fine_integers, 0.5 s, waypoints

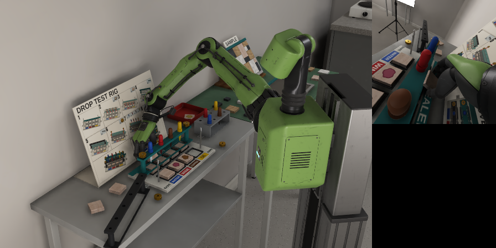R 450 -383 19, -10 16 -98, 69 73 5, 39, tips 15 19 124, 24 73 125, 6 74 125, -10 40 59. Base. Camera 483 1135 972, -10 -88 -47, -99 12 0
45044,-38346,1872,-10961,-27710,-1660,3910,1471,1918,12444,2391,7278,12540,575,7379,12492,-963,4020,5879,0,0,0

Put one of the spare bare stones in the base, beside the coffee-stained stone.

45578,-38699,2629,-10818,-27851,-1679,2440,1602,3631,12135,2291,6289,12341,545,6597,12279,-1067,4203,5614,5,0,-3
